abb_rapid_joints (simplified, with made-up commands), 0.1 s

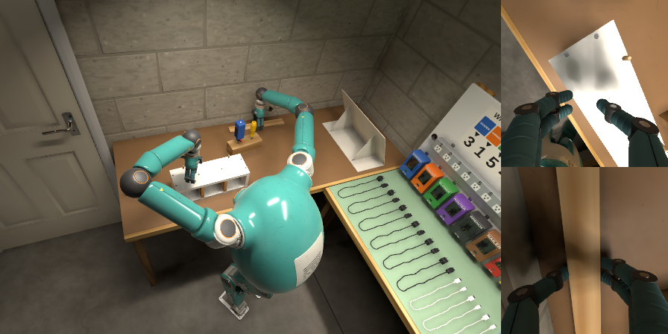R joints 96 81 -91 65 106 -75 -152, 548 -518 18, 0 -2 -100, -90 44 -1, 39, tips 0 -28 145, 12 27 147, -12 28 146. L joints 137 62 -96 118 -63 77 23, 393 94 177, 1 0 -100, 57 -82 0, 34, tips 0 26 145, 12 -25 147, -12 -25 146. Torso joints 432. Base. Camera -257 578 1234, 38 -52 -77, -71 -69 12
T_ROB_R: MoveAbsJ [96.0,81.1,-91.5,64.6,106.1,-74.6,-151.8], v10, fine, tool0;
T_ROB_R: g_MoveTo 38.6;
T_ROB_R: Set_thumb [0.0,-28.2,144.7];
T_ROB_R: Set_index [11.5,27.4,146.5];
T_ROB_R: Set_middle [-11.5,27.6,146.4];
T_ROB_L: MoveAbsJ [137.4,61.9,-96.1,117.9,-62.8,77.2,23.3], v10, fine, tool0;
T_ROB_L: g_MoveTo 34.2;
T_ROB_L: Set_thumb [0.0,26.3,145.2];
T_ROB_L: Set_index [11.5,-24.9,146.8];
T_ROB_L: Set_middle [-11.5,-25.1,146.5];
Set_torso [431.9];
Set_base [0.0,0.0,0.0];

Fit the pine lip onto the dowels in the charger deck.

T_ROB_R: MoveAbsJ [96.8,81.6,-91.1,64.9,105.9,-75.9,-151.7], v40, fine, tool0;
T_ROB_R: g_MoveTo 23.7;
T_ROB_R: Set_thumb [0.0,-2.4,135.5];
T_ROB_R: Set_index [11.5,5.5,139.4];
T_ROB_R: Set_middle [-11.5,6.7,140.3];
T_ROB_L: g_MoveTo 34.8;
T_ROB_L: Set_thumb [0.0,27.0,145.8];
T_ROB_L: Set_index [11.5,-24.8,146.7];
T_ROB_L: Set_middle [-11.5,-24.9,146.4];
Set_base [0.0,-0.1,0.0];
